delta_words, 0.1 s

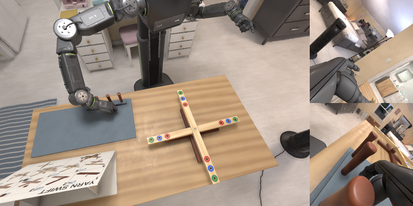R -247 742 359, 0 100 0, 100 0 7, 24, tips 13 20 104, 20 57 105, 5 57 105, -9 34 53, -18 33 48. L 515 498 765, -36 -3 -93, -91 -19 36, 61, tips 13 11 103, 13 -89 104, 5 -37 62, -8 -34 56, -18 -33 50. Base. Camera 767, 1 88 48, 100 -1 0

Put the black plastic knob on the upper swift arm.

R up 9 near 1 close 15t502519494i499490497m500490497r500500498l501500498 L right 0 close 1t500500500i500500500m500500500r500500500l499500500
